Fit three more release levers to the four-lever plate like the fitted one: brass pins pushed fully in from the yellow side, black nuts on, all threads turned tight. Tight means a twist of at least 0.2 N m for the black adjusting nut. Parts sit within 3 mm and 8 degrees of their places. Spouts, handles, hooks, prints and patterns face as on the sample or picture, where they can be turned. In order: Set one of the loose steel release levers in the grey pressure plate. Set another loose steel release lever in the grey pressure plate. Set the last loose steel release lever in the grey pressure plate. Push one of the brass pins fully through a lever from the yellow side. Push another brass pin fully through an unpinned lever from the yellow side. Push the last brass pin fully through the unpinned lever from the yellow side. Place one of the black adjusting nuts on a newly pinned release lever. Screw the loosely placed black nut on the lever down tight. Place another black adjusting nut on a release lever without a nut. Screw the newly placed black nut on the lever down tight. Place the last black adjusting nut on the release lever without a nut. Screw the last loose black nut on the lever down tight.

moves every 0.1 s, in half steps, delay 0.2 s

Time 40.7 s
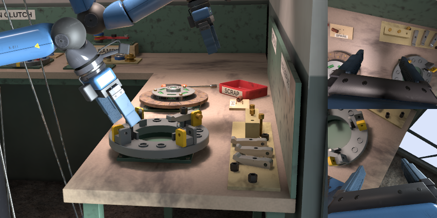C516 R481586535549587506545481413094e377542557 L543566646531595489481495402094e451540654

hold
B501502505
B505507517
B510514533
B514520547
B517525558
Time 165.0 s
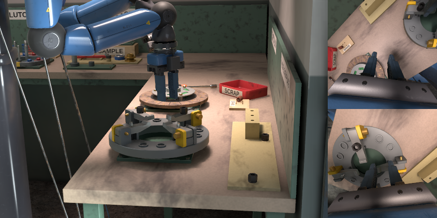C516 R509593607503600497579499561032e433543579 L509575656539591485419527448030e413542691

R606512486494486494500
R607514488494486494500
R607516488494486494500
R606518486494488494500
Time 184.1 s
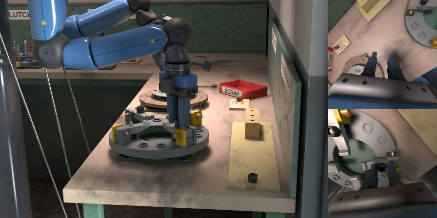C516 R512600573500600500573500432028e433551579 L509583656539591485419527448030e413550691

R500500500500388500500
R500500500500388500500
R500500500500386500500
R500500500500386500500
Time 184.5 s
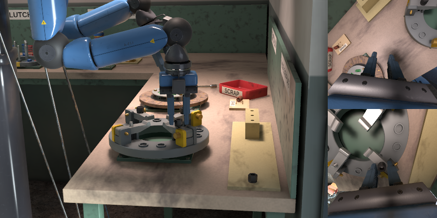C516 R512600573500600500599500512028e433551579 L509583656539591485419526448030e413550691

R500498500500388500500
R500498500500388500500
R500500500500386500500
R500500500500386500500
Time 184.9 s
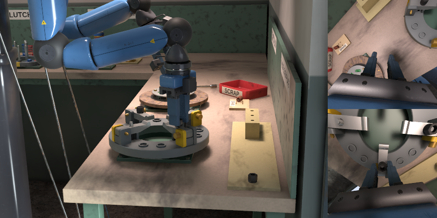C516 R512600573500600500555500584028e433551579 L509583656539591485419527448030e413550691

R500500500500388500500
R500500500500388500500
R498500501500386500500
R498498501499386498500
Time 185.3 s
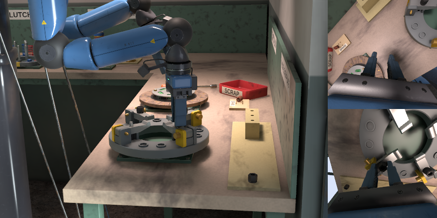C516 R512600573500600500472500596028e433551579 L509583656539591485419527448030e413550691

R500498500499388498500
R500500500500388500500
R500500500498386501500
R500500500500386500500
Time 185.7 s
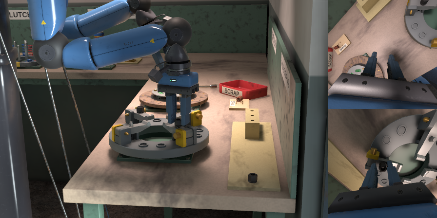C516 R512600573500600500409500541028e433551579 L509583656539591485419527448030e413550691

R500500500500388500500
R499500498500394500472
R500498500500430500500
R500498500500472500500
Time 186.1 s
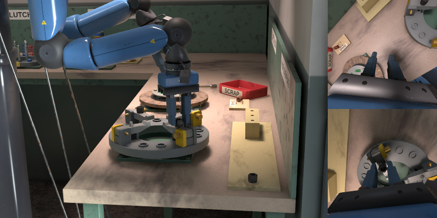C516 R512600573500600500410500457028e433551579 L509583656539591485419527448030e413550691

R500500500500492500500
hold
hold
hold
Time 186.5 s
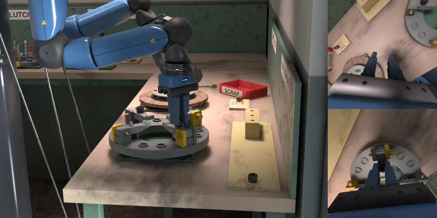C516 R512600573500600500422500438018e433551579 L509583656539591485419527448030e413550691

hold
R500500500500548500500
R500500500500596500500
R500500500500612500500
R500500500500614500500
R501500502500614500500
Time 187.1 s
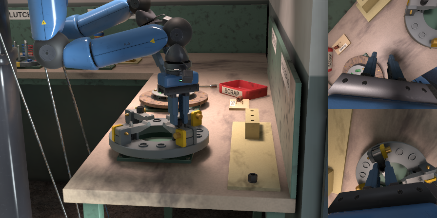C516 R512600573500600500408500460018e433551579 L509583656539591485419527448030e413550691

R503500501500612500500
R503500501500612500500
R503500501500614500500
R504500500500614500500
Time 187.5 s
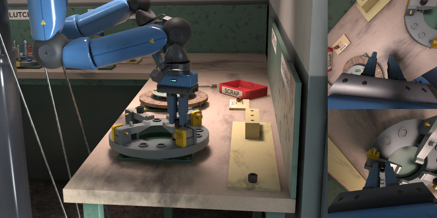C516 R512600573500600500415500553018e433551579 L509583656539591485419527448030e413550691

R504500500500612500500
R505500497500612500500
R505500497500614500500
R505500497499614498500
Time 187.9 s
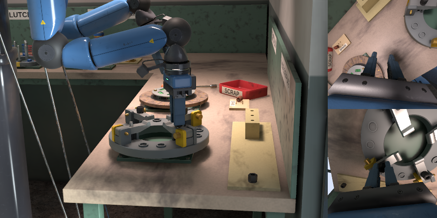C516 R511600573500600500486500599018e433551579 L509583656539591485419527448030e413550691

R505500497499614498500
R504500495500614500500
R504500495500614500500
R504500495497614499500
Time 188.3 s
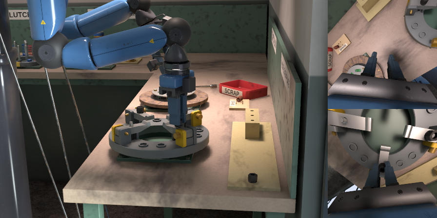C516 R511600574500600500566500575018e433551579 L509583656539591485419527448030e413550691

R503500494497614499500
R503500494500614500500
R502500495498612501500
R502500495498612501500
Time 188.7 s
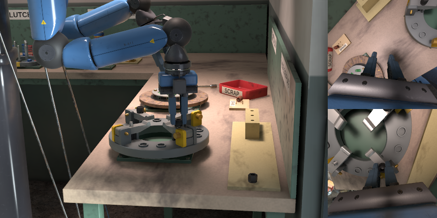C516 R512600574500600501600500498018e433551579 L509583656539591485419526448030e413550691

R501500493498614501500
R499500494498614501500
R500500496498606501510
R498500496498570501500
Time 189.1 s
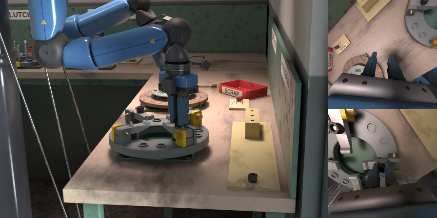C516 R512600574500600501563500423018e433551579 L509583656539591485419526448030e413550691

R498500496500522500500
R498500496498460501500
R499500498498410501500
R500500500500390500500
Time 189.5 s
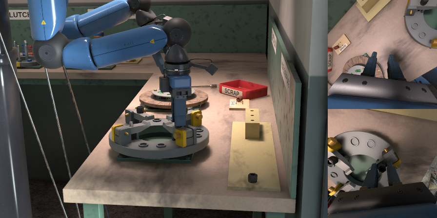C516 R512600573501600500517500401028e433551579 L509583656539591485419526448030e413550691

R501500502500388500500
R500500500500386500500
R500498500500386500500
R500498500500388500500
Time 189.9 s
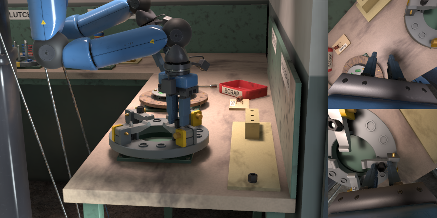C516 R512600573500600500580500440028e433551579 L509583656539591485419527448030e413550691

R500500500500388500500
R500500500500386500500
R500500500500386500500
R500500500500388500500
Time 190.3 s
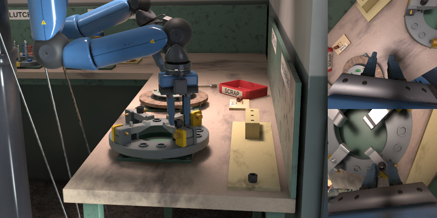C516 R512600573500600500597500522028e433551579 L509583656539591485419527448030e413550691

R500500500500386500500
R500498500500386500500
R500498500498388501500
R500500500500388500500
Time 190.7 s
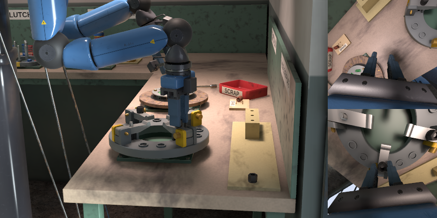C516 R512600573500600500555500583028e433551579 L509583656539591485419527448030e413550691

R498500501500386500500
R498500501500386500500
R500500500500388500500
R500500500500388500500
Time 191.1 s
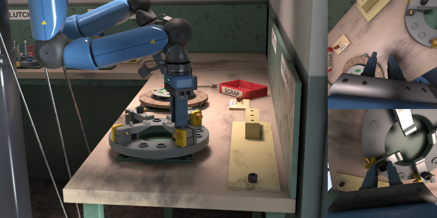C516 R512600573500600500462500592028e433551579 L509583656539591485419527448030e413550691

R500498500500386500500
R500498500500386500500
R500500500500388500500
R500500500500388500500
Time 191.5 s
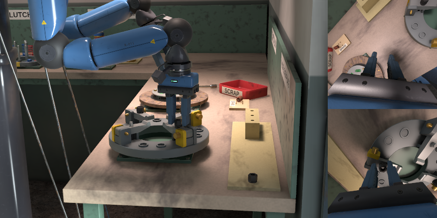C516 R512600573500600500405500530028e433551579 L509583656539591485419527448030e413550691

R500500500500394500472
R500500500500430500500
R500500500500470500500
hold
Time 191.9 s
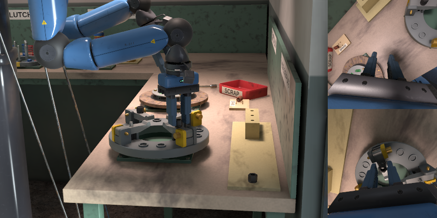C516 R512600573500600500414500449028e433551579 L509583656539591485419527448030e413550691

hold
hold
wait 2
R500498500499548498500
R500498500499596498500
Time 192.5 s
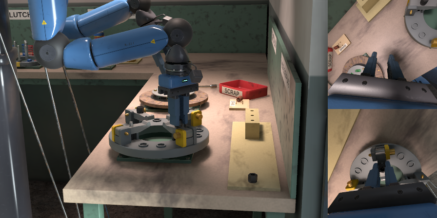C516 R512600573499600500421499438018e433551579 L509583656539591485419527448030e413550691

R500498500500612500500
R500498500500612500500
R502498499499614498500
R503498501499614498500
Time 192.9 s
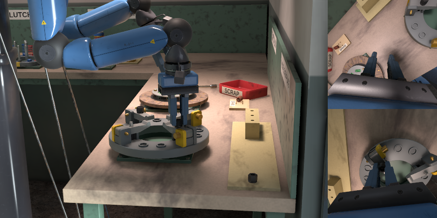C516 R512600573500600500400500491018e433551579 L509583656539591485419527448030e413550691

R503498501500612500500
R503498501500612500500
R504498500499614498500
R504498498499614498500
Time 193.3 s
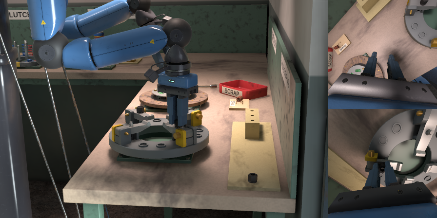C516 R512600573499600500428500570018e433551579 L509583656539591485419527448030e413550691

R504498498499612498500
R505498497499614498500
R505498497499614498500
R505498497499614498500
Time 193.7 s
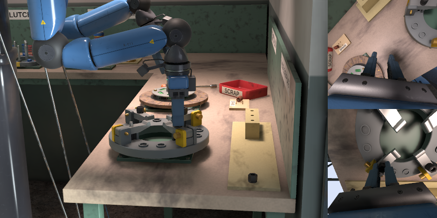C516 R511600573500600500507500600018e433551579 L509583656539591485419527448030e413550691

R504498495500612500500
R504498495500612500500
R504498495497614499500
R503498494497614499500
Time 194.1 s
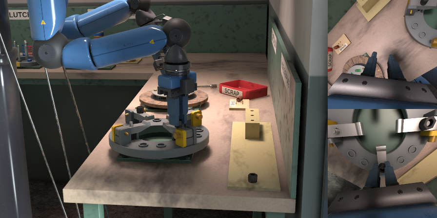C516 R512600574500600501580500560018e433551579 L509583656539591485419527448030e413550691

R502498495500614500500
R502498495498614501500
R502498495498614501500
R502498495498612501500
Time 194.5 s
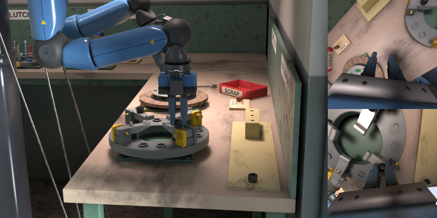C516 R512601574500600501597500477018e433551579 L509583656539591485419526448030e413550691

R500498496498612501500
R500498496498606501510
R500498496500570500500
R498498496500522500500
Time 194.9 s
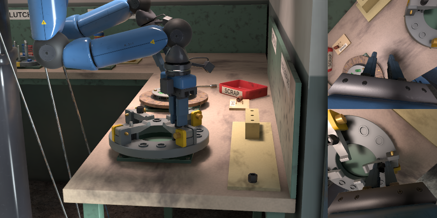C516 R512601573500600500546500411018e433551579 L509583656539591485419526448030e413550691

R499500498498460501500
R499500498498410501500
R500500500500390500500
R500500500500388500500
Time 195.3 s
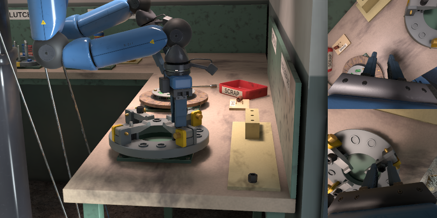C516 R512600573500600500522500402028e433551579 L509583656539591485419527448030e413550691

R498500501500388500500
R498500501500386500500
R500500500500386500500
R500500500500388500500
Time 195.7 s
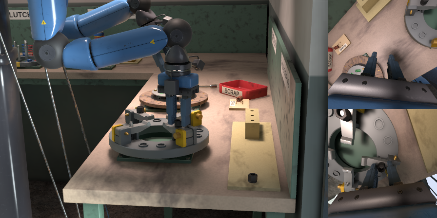C516 R512601573500600500591500459028e433551579 L509583656539591485419526448030e413550691

R500498500500388500500
R500498500500386500500
R500500500500386500500
R500500500500388500500
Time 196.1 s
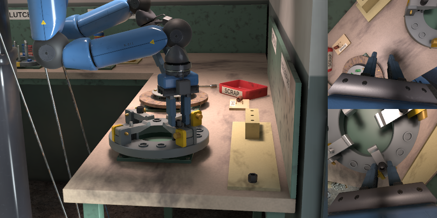C516 R512601573500600500590500543028e433551579 L509583656539591485419527448030e413550691

R500500500500388500500
R500500500500386500500
R500500500500386500500
R500498500500386500500
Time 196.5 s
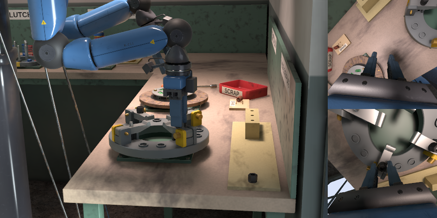C516 R512601573500600500525500597028e433551579 L509583656539591485419527448030e413550691

R500498500500388500500
R500500500499388498500
R500500500499386498500
R500500500500386500500
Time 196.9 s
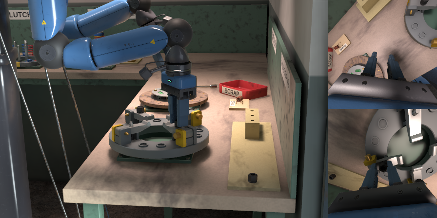C516 R512600573500600500442499582028e433551579 L509583656539591485419527448030e413550691

R500498500498388501500
R499498498500388500500
R500500500500386500500
R498500501500394500472
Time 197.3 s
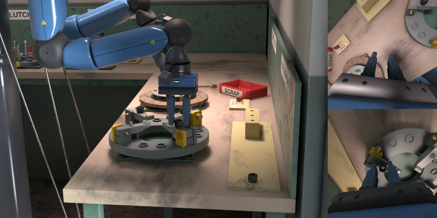C516 R512600573500600500400500509028e433551579 L509583656539591485419527448030e413550691

R498500501500432500500
R500500500500470500500
hold
hold
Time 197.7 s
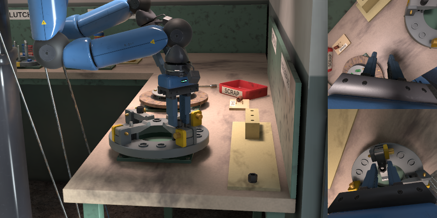C516 R512600573500600500419500441028e433551579 L509583656539591485419527448030e413550691

hold
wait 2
R500500500500548500500
R500500500500596500500
R500500500500612500500
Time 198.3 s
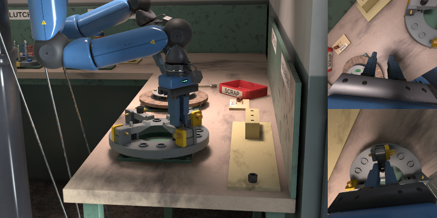C516 R512601573500600500422500438018e433551579 L509583656539591485419527448030e413550691

R500500500500612500500
R502500499500614500500
R503500501500614500500
R503500501500612500500
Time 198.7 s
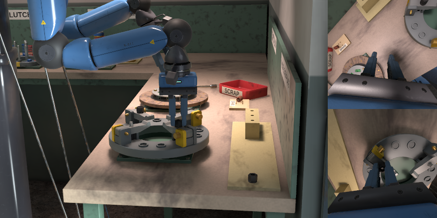C516 R512601573500600500401500512018e433551579 L509583656539591485419527448030e413550691

R503500501500612500500
R504500500500614500500
R504500498500614500500
R504500498500614500500
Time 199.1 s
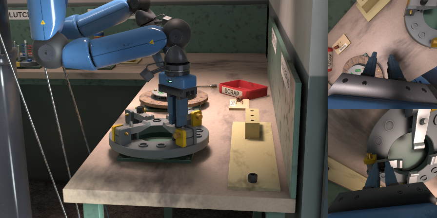C516 R512601573500600500436500577018e433551579 L509583656539591485419527448030e413550691

R505500497500614500500
R505500497500612500500
R505500497499612498500
R504500495499614498500
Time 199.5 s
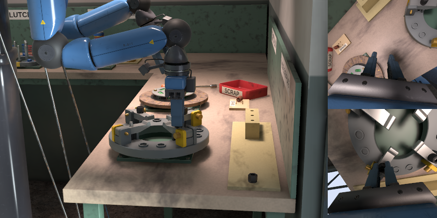C516 R511601573500600500528500596018e433551579 L509583656539591485419527448030e413550691

R504500495500614500500
R504500495500614500500
R503500494497614499500
R502500495498614501500
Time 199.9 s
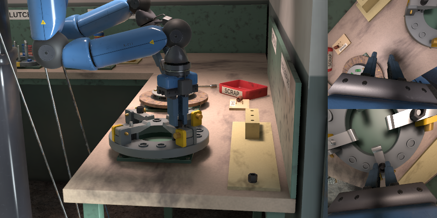C516 R512601574500600501591500541018e433551579 L509583656539591485419527448030e413550691

R502500495498614501500
R502500495498614501500
R502500495498612501500
R500500496498612501500
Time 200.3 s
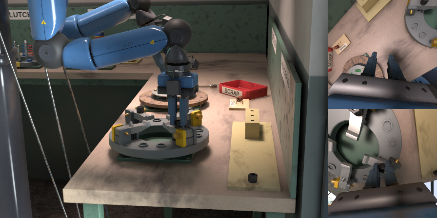C516 R512601574500600501594500466018e433551579 L509583656539591485419526448030e413550691

R500500496498606501510
R500500496498570501500
R498498496500522500500
R498498496500462500500
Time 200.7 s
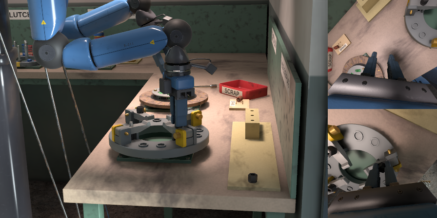C516 R512601573500600500528500404018e433551579 L509583656539591485419526448030e413550691

R498500496498414501500
R499500498498396501500
R500500500500392500500
R501500502500390500500
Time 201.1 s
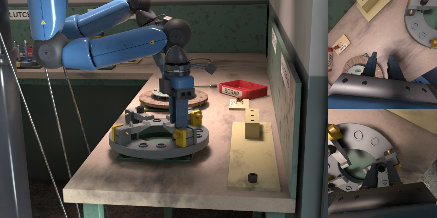C516 R512601573501600500538500407028e433551579 L509583656539591485419526448030e413550691

R500500500500392500500
R500498500500392500500
R500498500500392500500
R500500500500392500500
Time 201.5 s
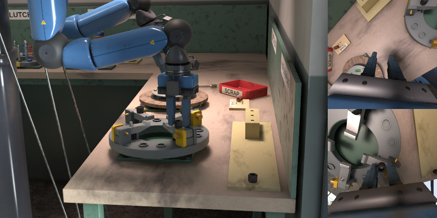C516 R512601573500600500597500475028e433551579 L509583656539591485419527448030e413550691

R500500500500392500500
R500500500500392500500
R500500500500392500500
R500500500500392500500
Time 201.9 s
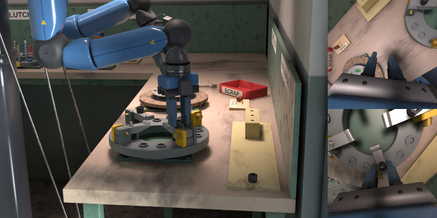C516 R512601573500600500589500546028e433551579 L509583656539591485419527448030e413550691

R500498500500392500500
R498498501500390500500
R500500500499390498500
R500500500499392498500
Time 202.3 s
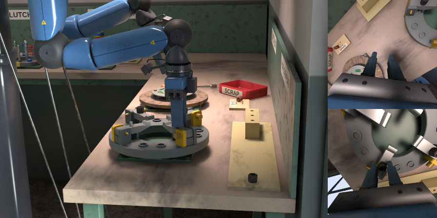C516 R512601573500600500516500599028e433551579 L509583656539591485419527448030e413550691

R500500500498392501500
R498500501498392501500
R500500500500400500472
R500500500500434500500
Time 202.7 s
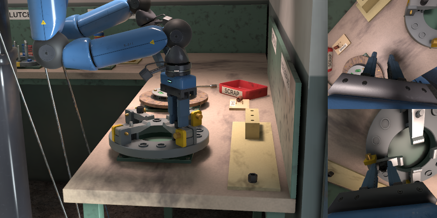C516 R512601573500600500446500584028e433551579 L509583656539591485419527448030e413550691

R500498500500472500500
R500498500500492500500
R500500500
hold
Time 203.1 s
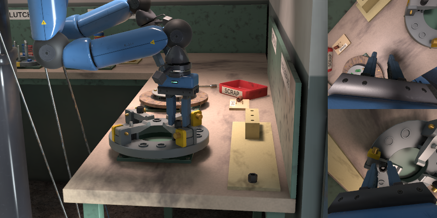C516 R512601573500600500408500539028e433551579 L509583656539591485419527448030e413550691

hold
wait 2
R502500499500550500500
R502500499500598500500
R502500499500614500500
